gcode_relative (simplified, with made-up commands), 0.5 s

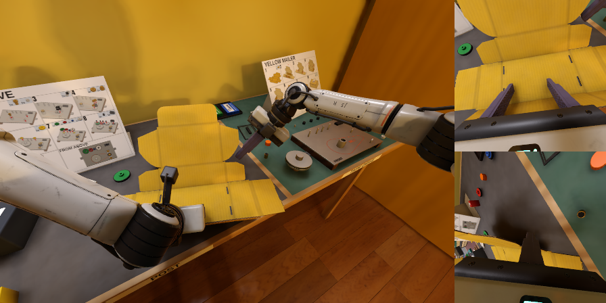R 587 -136 57, 8 58 -81, -44 -71 -55, 0. L 420 61 19, 58 -3 -81, -5 -100 0, 90. Base. Camera 151 -14 456, 75 -13 -65, -17 -99 0

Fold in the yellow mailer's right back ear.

T1 G91 G1 X-3.3 Y1.2 Z-3.4 A-8.6 B-14.8 C19.7 S0.3
